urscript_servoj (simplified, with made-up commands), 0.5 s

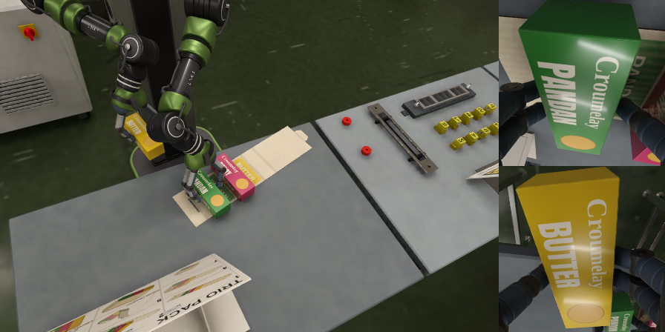R joints -28 -30 119 -42 -91 -67, 318 -195 98, 25 4 -97, -16 99 0, 46, tips 0 -32 145, 12 31 146, -12 31 146. L joints -45 30 41 -38 -88 -21, 545 -97 32, 44 -5 -90, -11 99 -11, 59, tips 0 38 145, 12 -38 147, -12 -38 147. Torso joints 816. Base. Camera 987 -288 857, -46 34 -82, 50 86 8
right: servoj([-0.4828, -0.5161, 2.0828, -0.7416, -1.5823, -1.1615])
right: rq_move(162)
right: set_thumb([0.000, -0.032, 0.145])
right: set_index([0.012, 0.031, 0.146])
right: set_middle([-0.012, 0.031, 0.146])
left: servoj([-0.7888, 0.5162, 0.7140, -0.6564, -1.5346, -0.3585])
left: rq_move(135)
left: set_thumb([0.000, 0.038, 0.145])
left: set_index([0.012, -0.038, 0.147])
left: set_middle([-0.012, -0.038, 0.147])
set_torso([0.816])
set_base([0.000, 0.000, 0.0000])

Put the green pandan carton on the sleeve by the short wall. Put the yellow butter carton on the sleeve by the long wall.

right: servoj([-0.4840, -0.5167, 2.0841, -0.7419, -1.5833, -1.1608])
right: rq_move(192)
right: set_thumb([0.000, -0.022, 0.143])
right: set_index([0.012, 0.021, 0.144])
right: set_middle([-0.012, 0.023, 0.145])
left: servoj([-0.7886, 0.4879, 0.8014, -0.6561, -1.5813, -0.3944])
left: rq_move(124)
left: set_thumb([0.000, 0.041, 0.145])
left: set_index([0.012, -0.041, 0.146])
left: set_middle([-0.012, -0.040, 0.147])
set_base([0.000, 0.000, -0.0001])
